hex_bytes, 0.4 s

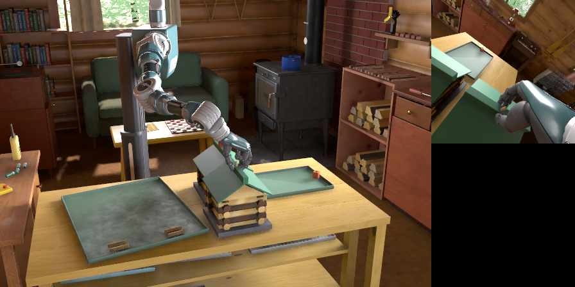R 59 604 1451, 0 100 6, 96 -1 27, 13, tips 15 32 124, 24 60 125, 6 61 125, -10 43 56, -22 42 51. Base. Camera 810, -1 34 94, 100 2 0

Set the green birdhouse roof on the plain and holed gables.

8217F687A801795801FFF800800800800800800800800800800800800800800800800800800
